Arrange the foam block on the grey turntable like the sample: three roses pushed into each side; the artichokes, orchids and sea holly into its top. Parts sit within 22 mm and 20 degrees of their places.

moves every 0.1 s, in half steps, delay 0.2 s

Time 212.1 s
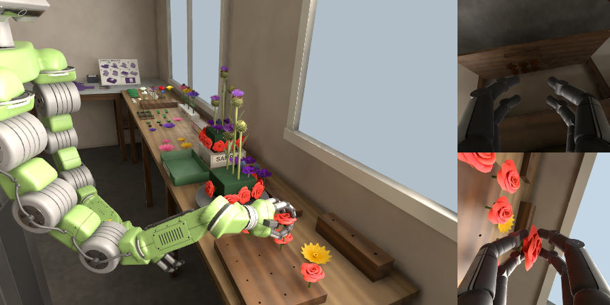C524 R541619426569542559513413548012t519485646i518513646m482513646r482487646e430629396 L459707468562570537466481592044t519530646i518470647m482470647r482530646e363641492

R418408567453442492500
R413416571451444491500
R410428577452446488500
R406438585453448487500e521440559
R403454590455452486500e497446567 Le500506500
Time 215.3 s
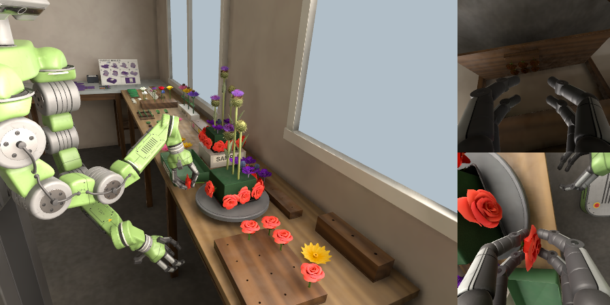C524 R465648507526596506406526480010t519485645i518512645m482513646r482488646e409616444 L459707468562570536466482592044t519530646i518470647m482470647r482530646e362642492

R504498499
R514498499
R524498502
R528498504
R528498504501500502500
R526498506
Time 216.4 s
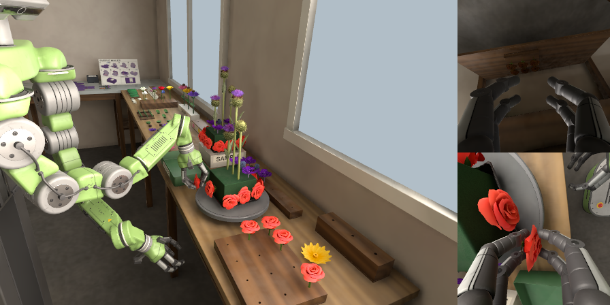C524 R474648509525597505405525480010t519486645i518513646m482513646r482488646e415613447 L459707468562570536466482592044t519530646i518470647m482470647r482530646e362642492

hold
Rt500504498i500491496m500492497r500507497
R499498498500500497500t500501499i500497499m500497499r500503499
R499498498504500495500t500499500i500501500m500501500r500499500
R496496498509500489500t500499500i500501500m500501500r500499500
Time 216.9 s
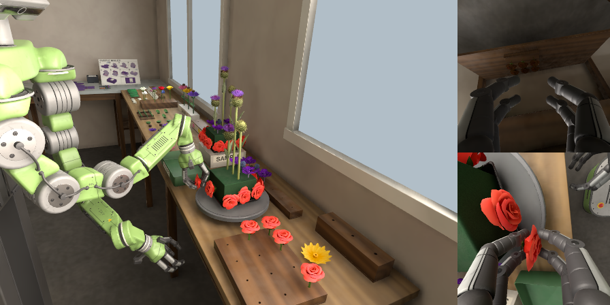C524 R475648509525597505405526480011t519486645i518513646m482514646r482488646e415613447 L459707468562570536466482592044t519530646i518470647m482470647r482530646e362642492

R495494496516500478500t500498500i500502500m500501500r500498500
R494490495525502467500t500498500i500502500m500502500r500498500
R491484491531504458500t500494501i500506500m500506500r500492500
R491480487533508454500t500488501i500513500m500513500r500484500
R491478487533508457500t500488501i500515500m500515499r500484500
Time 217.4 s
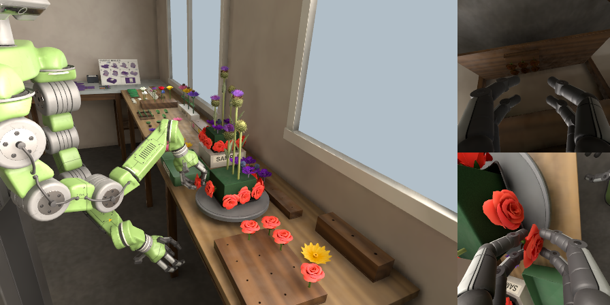C524 R475646508547586521414550488019t519482645i518518646m482519647r482484646e406625438 L459707468562570536466482592044t519530646i518470647m482470647r482530646e362642492

R494486492522506472500i500510500m500511499r500490500
R498496497i500504500m500504500
Rm500499500
hold
hold
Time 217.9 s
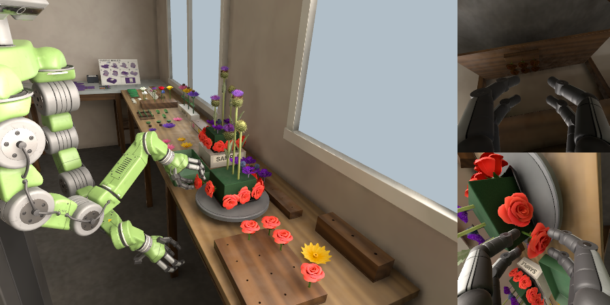C524 R474643507565570531426568501044t519471646i518531646m482531646r482470646e398633429 L459707468562570536466482592044t519530646i518470647m482470647r482530646e363642492

hold
R496498498
R494498499
hold
hold
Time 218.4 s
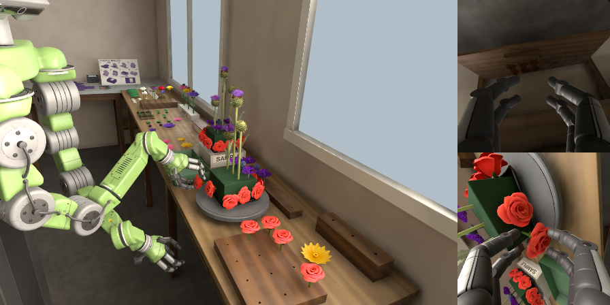C524 R474643507565570531426568501044t519470646i518531646m482530646r482470646e398633429 L459707468562570536466482592044t519530646i518470647m482470647r482530646e362642492

hold
R503498498509504486500
R510498497518506474500
R515500497516506478500
R519498499511504487500
R524498502i500498500m500497500
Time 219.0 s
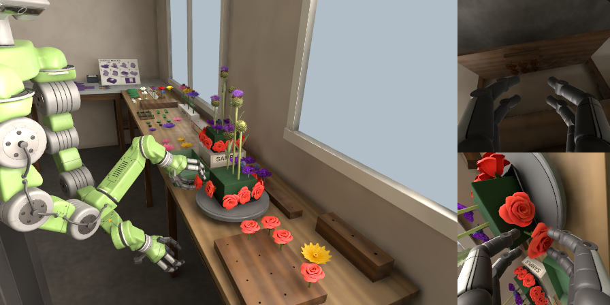C524 R475642507572560534434575508044t519470646i518531646m482532646r482470646e394636425 L459707468562570536466482592044t519530646i518470647m482470647r482530646e362642492

R525500504
R522500504i500496500m500495500
R517500503m500494500
R510498500i500495500m500494500
Rm500494500
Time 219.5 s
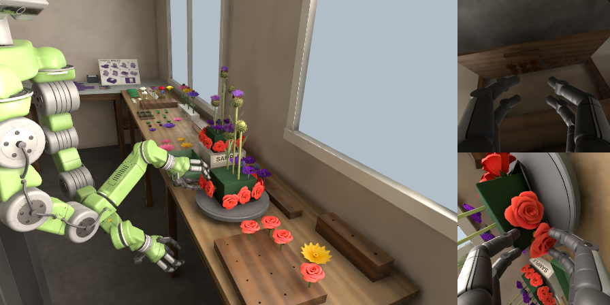C524 R480642508575557535437576511046t519470646i518532646m482533647r482470646e396636426 L459707468562570536466482592044t519530646i518470647m482470647r482530646e362642492

hold
hold
Rm500495499
R498496497i500497500
R480490490502502499500m500495499
R474476482507508503500
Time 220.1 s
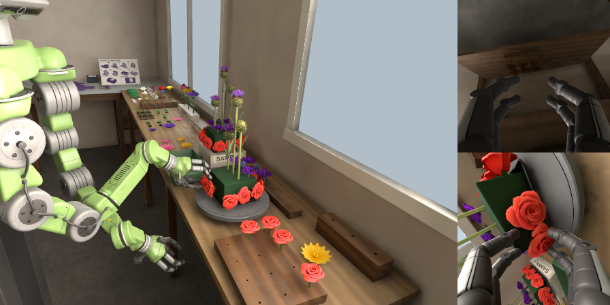C524 R481642508575557535437577511043t519470646i518530647m482530647r482470646e396636425 L459707468562570536466482592044t519530646i518470647m482470647r482530646e363642492

R493454473515518511500i500501500m500499500
R521434465527530520500i500502500m500503500
R544420455536538526500
R557418449541542529500
R562420443544542530500i500501500
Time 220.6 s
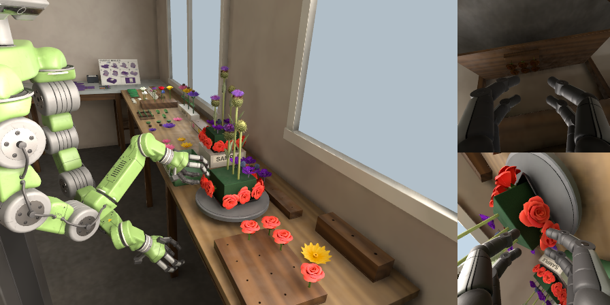C524 R481631501574559532433566533042t519470646i518529647m482528646r482470646e399632427 L459707468562570536466482592044t519530646i518470647m482470647r482530646e363642492

R563426437545542532500
R564432431547542530500
R568444426548540529500
R571458421550538528500
R575470416554538527500e552480462
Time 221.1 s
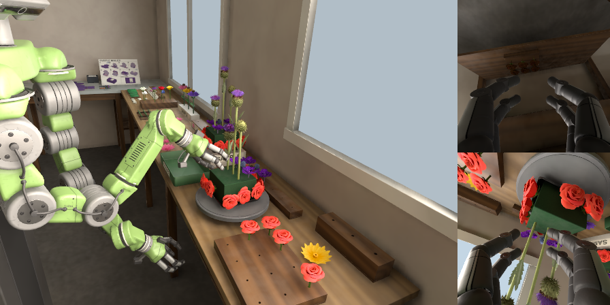C524 R500611483568567531444518581043t519470646i518530647m482530646r482470646e414621428 L459707468562570536466482592044t519530646i518470647m482470647r482530646e362642492

R577488409555536524500e545496450
R577506405555532522500
R574520402559532519500
R568534406559534517500
R558546413557536518500
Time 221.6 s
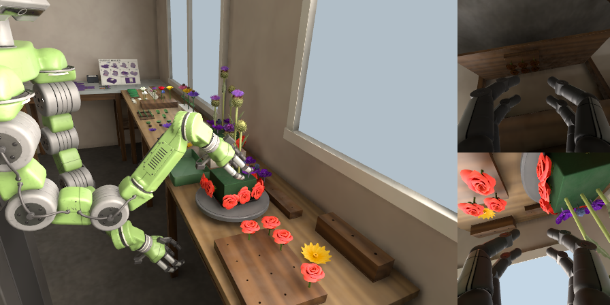C524 R519608461564564543472468590043t519470646i518530647m482530646r482470646e424619414 L459707468562570536466482592044t519530646i518470647m482470647r482530646e362643492

R547556422556538516500
R538564430555540514500
R528570440552542514500
R520576449551542515500
R513576456545540514500
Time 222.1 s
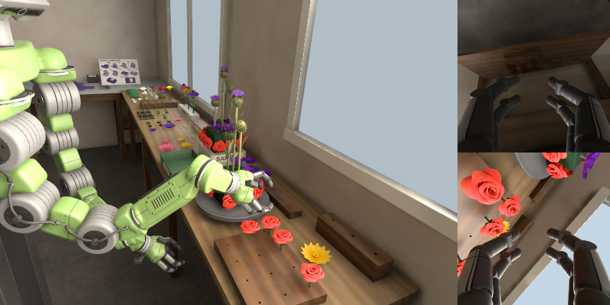C524 R534622439571549550509423563043t519470646i518530647m482530646r482470646e420628403 L459707468562570536466482592044t519530646i518470647m482470647r482530646e362643492

R505568466538536512500
R500558476531532509500
R498544484525524507500
R496532491516516505500
R496514495507508503500
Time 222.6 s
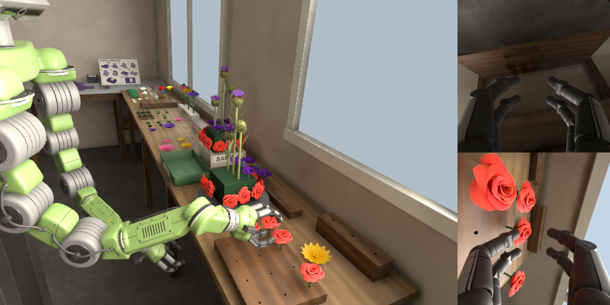C524 R537641429581541541534409524043t519470646i518530647m482530646r482470646e411635402 L459707468562570536466482592044t519530646i518470647m482470647r482530646e362643492

hold
hold
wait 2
R500496503
hold
R500498503
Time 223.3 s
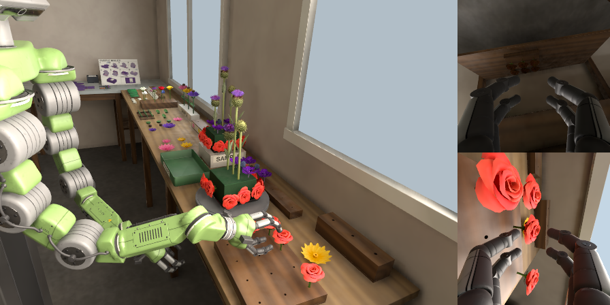C524 R537644428583541539537409517043t519470646i518530647m482530646r482470646e410635402 L459707468562570536466482592044t519530646i518470647m482470647r482530646e362643492

hold
hold
R507506510t500501500i500498500m500499500r500501500
R520514518t500505500i500495500m500496500r500504500
R529520523
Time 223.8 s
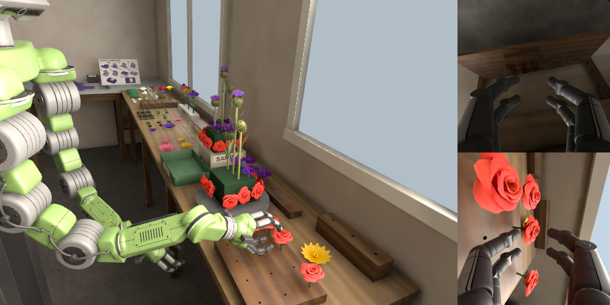C524 R538644429583541539537409517043t519471646i518530647m482530646r482470646e411635402 L459707468562570536466482592044t519530646i518470647m482470647r482530646e362643492

R535520524t500505500i500495500m500496500r500504500
R532518521t500505500i500495500m500496500r500504500
R526512516t500505500i500495500m500496500r500504500
R517506510t500505500i500495500m500496500r500504500
R507502507t500505500i500495500m500496500r500504500
